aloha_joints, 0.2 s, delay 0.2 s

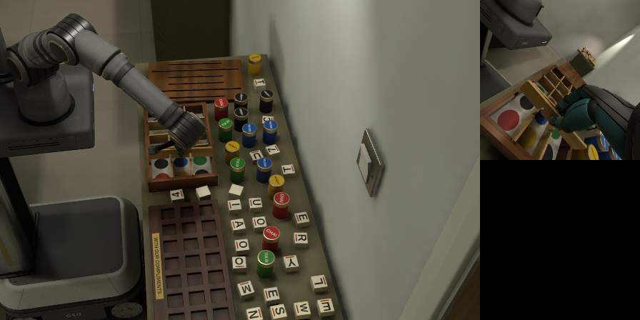R joints 53 44 11 75 21 90 -137, 395 -238 78, 0 5 -100, 1 100 5, 0, tips 13 32 104, 18 45 105, 4 45 105. Torso joints 489. Base. Camera 338 -1231 1139, 14 66 -74, 98 -18 3
[0.923, 0.768, 0.197, 1.301, 0.359, 1.574, -2.398, 0.01, 0.013, 0.032, 0.104, 0.018, 0.045, 0.105, 0.004, 0.045, 0.105, 0.489, 0.000, 0.000, 0.000]

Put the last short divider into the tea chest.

[0.923, 0.752, 0.199, 1.331, 0.350, 1.543, -2.421, 0.00, 0.014, 0.037, 0.103, 0.017, 0.042, 0.104, 0.004, 0.044, 0.105, 0.489, 0.000, 0.000, 0.000]
